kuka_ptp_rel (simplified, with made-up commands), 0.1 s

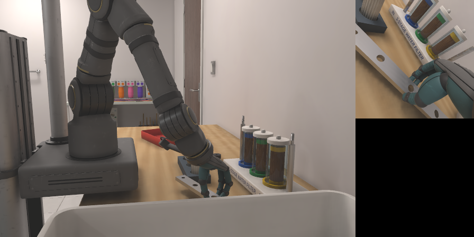R joints 65 25 14 129 65 33 -130, 348 -195 39, 0 1 -100, 94 34 0, 24, tips 13 21 105, 19 57 106, 6 57 105. Torso joints 581. Base. Camera 144 -812 328, 18 97 -16, 98 -19 0

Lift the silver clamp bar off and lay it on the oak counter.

PTP_REL {A1 0.54, A2 1.18, A3 0.60, A4 -0.20, A5 0.66, A6 -0.76, A7 -1.21}
GRIP(9.1)
